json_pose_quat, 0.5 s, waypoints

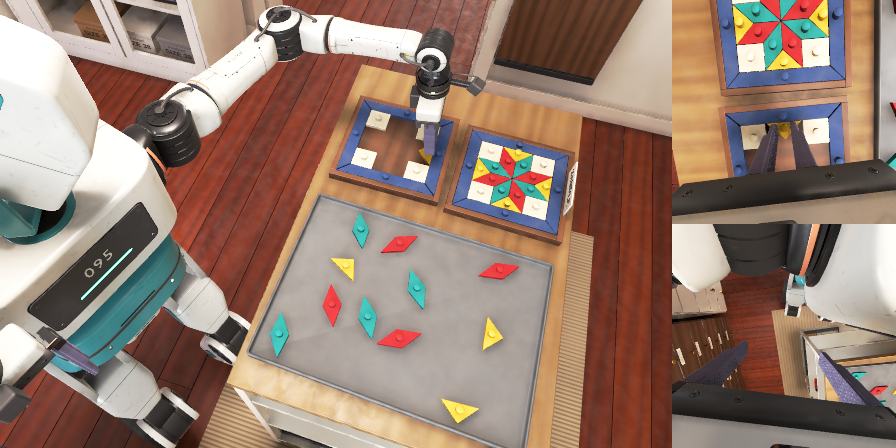R 213 -181 226, 0 0 -100, 0 100 0, 128. L 374 658 53, 13 5 -99, 32 -95 0, 22. Base. Camera 599 -67 936, -28 42 -86, 83 56 1
{"right": {"position": [0.213, -0.181, 0.226], "rotation": [0.000, 0.000, -1.000, 0.000], "gripper": 0.128}, "left": {"position": [0.374, 0.658, 0.053], "rotation": [0.012, -0.984, -0.164, -0.068], "gripper": 0.022}, "base": [0.000, 0.000, 0.000]}

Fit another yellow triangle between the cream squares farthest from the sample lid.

{"left": {"position": [0.432, 0.601, 0.093], "rotation": [0.010, -0.985, -0.149, -0.081], "gripper": 0.041}}
